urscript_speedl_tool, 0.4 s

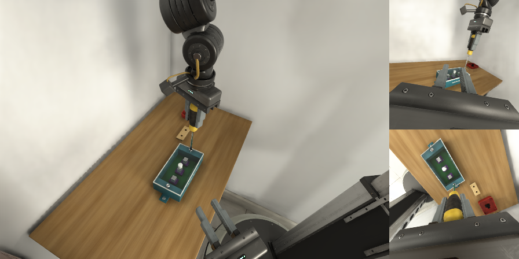R 36 394 403, 0 100 0, -71 0 70, 29. L 70 431 168, -48 0 88, 88 0 48, 28. Camera 1326, 7 73 68, 100 -10 0

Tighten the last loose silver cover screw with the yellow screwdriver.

speedl(in_tool([-0.003, 0.007, 0.000, 0.01, 0.01, 2.25]), a=5) # right
rq_move(255) # right
speedl(in_tool([0.000, 0.000, 0.000, 0.00, 0.00, 0.00]), a=5) # left
rq_move(191) # left
